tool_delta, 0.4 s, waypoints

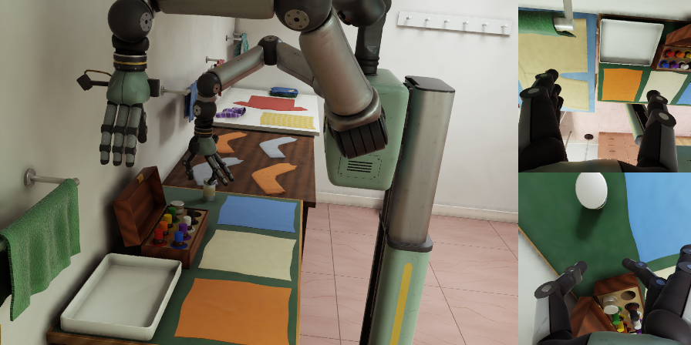R -146 619 1681, -1 100 -1, 94 1 -35, 53, tips 0 -36 145, 23 102 129, 0 34 147, -23 101 131. L -223 310 990, 0 100 0, 9 0 100, 126, tips 0 76 145, 23 -74 147, 0 -74 147, -23 -74 147. Base. Camera 733, 3 33 94, 100 -8 0

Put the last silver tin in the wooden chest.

R593491503500500556501t500500500i500500501m500500500r500502499 L500500500500500500500 B500500500
